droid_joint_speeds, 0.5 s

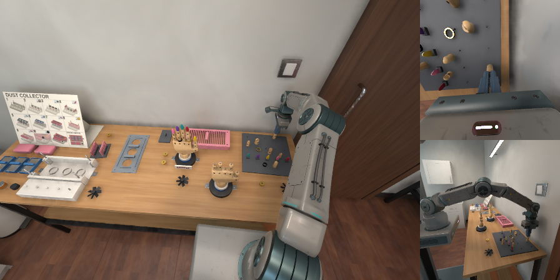R joints 22 68 22 54 -23 62 -92, 729 -151 79, 1 0 -100, 100 0 1, 3. Torso joints 556. Base. Camera 1 158 785, 66 7 -75, 10 -99 0

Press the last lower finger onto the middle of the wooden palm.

[0.00, -0.02, 0.00, 0.00, 0.01, 0.02, 0.00, 1.00, 0.000, 0.000, 0.000, 0.000]
